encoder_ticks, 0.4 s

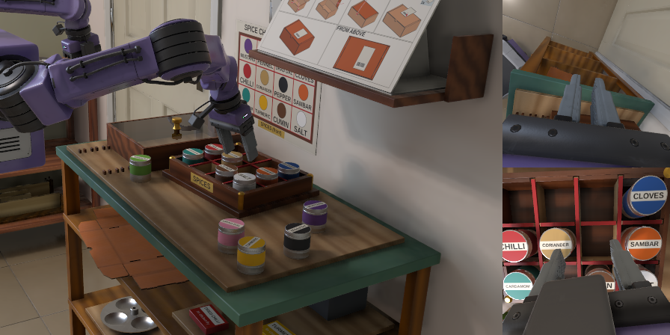R joints 122 45 50 104 -71 -64 63, 577 -210 947, 36 4 -93, 18 -98 3, 64. L joints 155 74 28 113 -56 -95 -26, 479 395 1004, 19 7 -98, 98 8 20, 18. Torso joints 729. Base. Camera -349 -1414 1466, 59 73 -35, 79 -61 5
3440,2557,2614,3230,1245,1317,2761,64,3815,2885,2369,3330,1409,972,1758,18,729,0,0,2048

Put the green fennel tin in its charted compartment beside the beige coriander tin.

3420,2321,2655,3119,1725,1012,2825,64,3816,2885,2369,3330,1410,971,1757,18,728,0,0,2048
